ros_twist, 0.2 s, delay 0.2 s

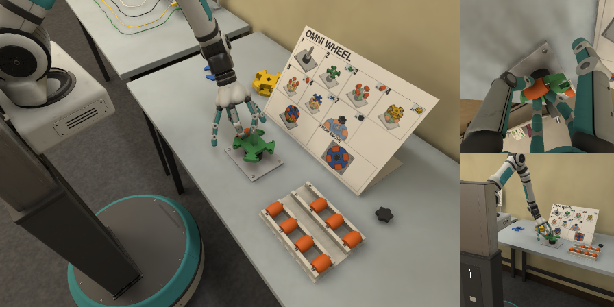R 439 -282 69, -13 -56 -82, -14 -81 57, 29, tips 0 -23 147, 89 -29 145, 13 18 147, -13 18 146, -90 -29 145. Base. Camera 16 -723 711, 40 49 -77, 73 -68 -5

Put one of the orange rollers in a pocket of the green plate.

twist: {linear: {x: 0.001, y: 0.002, z: 0.000}, angular: {x: 0.04, y: -0.01, z: 0.00}}
gripper: {position: 0.028}
thumb: {thumb_x: 0.000, thumb_y: -0.040, thumb_z: 0.020}
index: {index_x: 0.000, index_y: 0.000, index_z: 0.000}
middle: {middle_x: 0.025, middle_y: 0.025, middle_z: 0.015}
ring: {ring_x: -0.015, ring_y: 0.030, ring_z: 0.015}
little: {little_x: 0.000, little_y: 0.000, little_z: 0.000}
cmd_vel: {linear: {x: 0.000, y: 0.000}, angular: {z: 0.00}}
